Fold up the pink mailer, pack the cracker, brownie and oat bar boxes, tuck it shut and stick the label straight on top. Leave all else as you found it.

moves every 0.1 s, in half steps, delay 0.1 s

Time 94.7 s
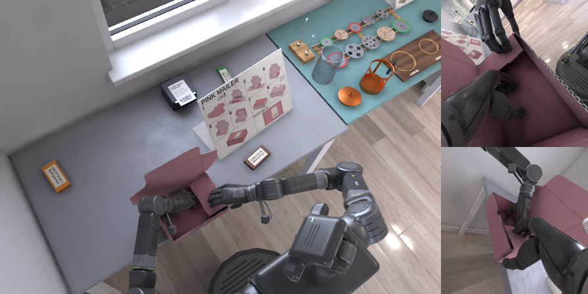C564 R518843352467594501406467498067t515506624i521586626m503590625r488588621l473587610e631818371 L482856352500600501415501447051t515486624i521420625m504421625r487420621l473418609e455809265

R488510519498460497500t502530496i500484499m501491500l499500499
R485510523498460497500t501520497i500488499r500495500l499498499 Lt498495500
R483510526499460498500t500515497i500489498m500492499r500493500l499497498
R476510530499460498500t498512498i500493499r500491500l499494498
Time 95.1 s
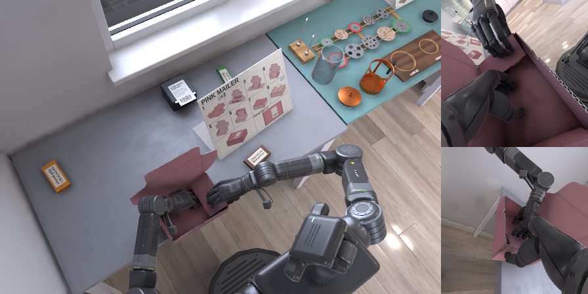C564 R516845355471595491409469471044t517520624i521576625m505582625r488583621l473582611e628806381 L482856352500600501415500447051t515487624i521421625m504421625r487420621l473418609e455809265

R472512535500460500500t498513498i499492499m500495500r500491500l499494499 Lt498494500
R473512532500468500500t498509499i499494500l500495500
R478514525502482499500t497506499i499497500m500499500 Lm500498501
R482516517502494496500t497509498i500497500m500499500
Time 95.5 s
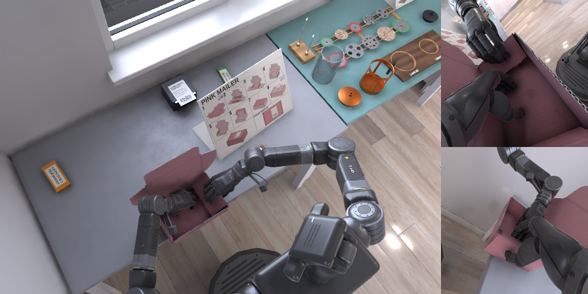C564 R513847361474595485419470451037t518522624i521572625m505576625r488573622l472575609e620800386 L482856352500600501415500447050t515487625i521421625m503421625r487420621l473418609e455809265

R486518515502500496500t496506499i500498500m499500500 Lt498494500
R489518513501500495500t497513497i500495499m500498500
R492516510503500493500t497514497i500494499 Lm501498501
R496514505505500492500t499517496i499490498m500495499r500496500l500497500
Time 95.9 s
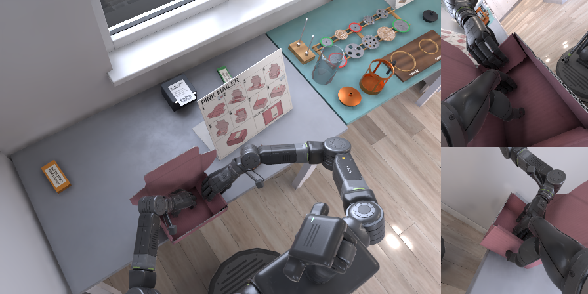C564 R511850364477596486418473449034t516524623i521572625m504575625r488573622l473574609e617801386 L482856352500600501415500447050t515486625i521421625m503421625r487420621l473418609e455809265

R498514504506500494500t499516496i499490498l500496500 Lt498494499
R498514501506500494500t498516496i499490498m500496499r500496500 Li501501500
R498512501503500493500t498515497i500491499m500496500l500497500 Lm501497501
R497510499503500493500t498514497i500492499m500496500r500497500 Lt499494499
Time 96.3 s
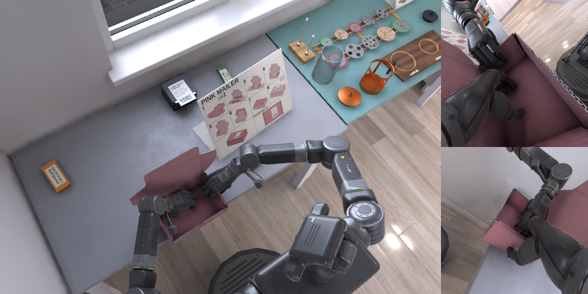C564 R512852365482598489417479449020t517532622i521564624m504571624r488568622l473571609e616800386 L482856352500600501415500447049t515486624i521422625m504421625r487420621l473418609e455809265

R497508499503500493500t498515496i500492498m500496500r500497500l500497500
R497508499503500493500t498516495i499489497m500496499r500496500l500496500
R498506501503500493500t498517494i499487496m500496499 Lm500497501
Rt499519493i499486496m500496499r500496499l500497500 Li500501500
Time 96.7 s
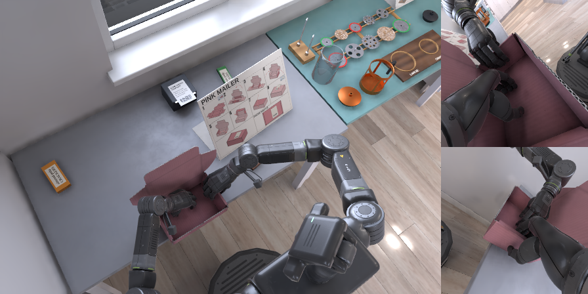C564 R513852366486599491416483448015t517535622i521564624m504566624r488566622l472567609e615798387 L481856352500600501415501447048t514484624i522421625m504421625r487420621l473418609e455809265

R501506502502500496500t499520493i500486496r500495499 Lt500497500i499501500
R501504502504500495500t499521492i500485496m500496499l500498500
R501504502t499522491i499485495m500496499l500498500 Lt500498501
R501502502501500495500t499523491i499483495m500494499r501495498l500498500 Lm500498501
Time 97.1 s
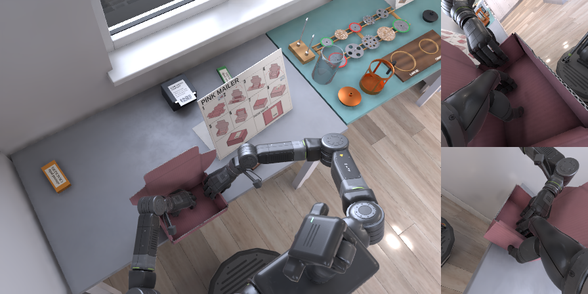C564 R513851366488599494416486448012t517536622i522562625m504564623r487564622l472564609e614797388 L481856352500600501415501447048t514484624i521421625m504420625r487420621l473418609e455809265

R501502502501500495500t499524490i499483494l500498500 Lt500499501
R501500502t499525488i499482493m500494498l501498499
R501500502502500496500t499526488i499482493m500494498l501497499 Lt501500500
R497498499502500499500t500525488i499483494m500495499r500498500 Lt501501500
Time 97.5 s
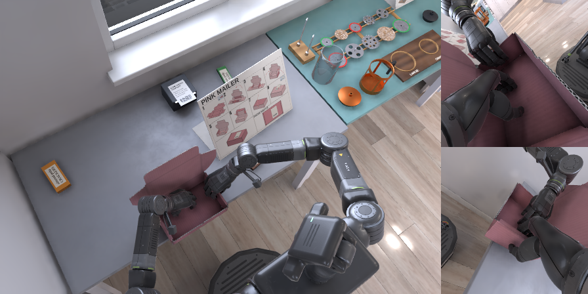C564 R514852366491599494416489448004t516540622i521558624m504560623r488561620l473562609e613796388 L481856352500600501415500447047t514483625i521421625m504421625r487420621l473418609e455809265

Rm501494498l500499500 Li500500501
R497500499502500499500t500526487i499482493m501494498
R496504500505500492500t500527487i499481493m501493498r500497499 Lt501501500
R495508499507500489500 Lt501502500i500499500m499497500
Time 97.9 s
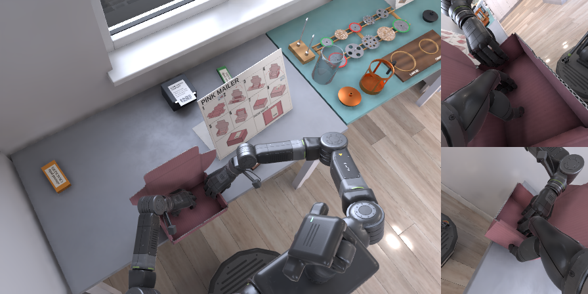C564 R514851366492600496415491447004t516540622i522558625m505559623r488560621l473562609e613796388 L482856352500600501415501447048t514484624i521422626m504421626r487420621l473418609e455809265

R495510499508500486500 Li500498500
R497512499507500489500t500529486l500499500
hold
R498514501 Lt502502501i501497500m500500501
